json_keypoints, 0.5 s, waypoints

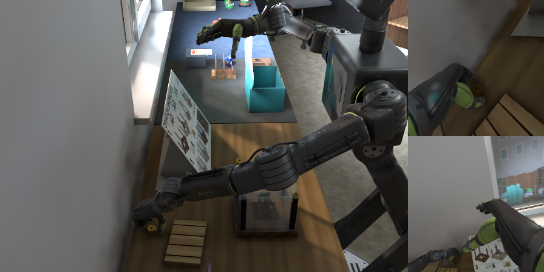R 455 -92 1277, 50 72 -47, 86 -36 35, 96, tips 15 -12 123, 21 106 124, 4 106 125, -13 107 122, -28 104 102. L 663 205 815, 0 -1 -100, -88 47 0, 27, tips 15 -18 124, 15 -76 125, 6 -44 74, -10 -40 66, -22 -39 60. Camera 480 1144 1754, 1 -84 -54, -100 0 -2
{"right": {"points": [394.8, -179.3, 1334.2, 404.9, -71.3, 1256.8, 504.8, -113.6, 1297.8], "thumb": [14.9, -12.0, 123.1], "index": [21.1, 105.6, 124.2], "middle": [3.9, 106.3, 125.3], "ring": [-12.5, 106.7, 121.6], "little": [-28.1, 104.4, 102.2]}, "left": {"points": [663.1, 206.1, 934.8, 641.9, 216.1, 814.8, 683.6, 193.8, 814.9], "thumb": [15.0, -17.5, 124.2], "index": [15.2, -76.1, 125.3], "middle": [6.1, -43.7, 74.3], "ring": [-9.9, -39.8, 66.1], "little": [-21.7, -38.8, 59.6]}}

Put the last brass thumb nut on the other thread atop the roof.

{"right": {"points": [394.6, -179.5, 1334.3, 404.8, -71.5, 1256.9, 504.7, -113.7, 1298.0]}, "left": {"points": [660.3, 206.1, 936.4, 644.2, 213.2, 816.4, 675.6, 196.7, 816.5], "thumb": [15.1, -25.6, 124.2], "index": [15.4, -67.1, 125.3], "middle": [6.1, -43.8, 74.4], "ring": [-10.0, -39.7, 65.6], "little": [-21.4, -38.9, 60.3]}}
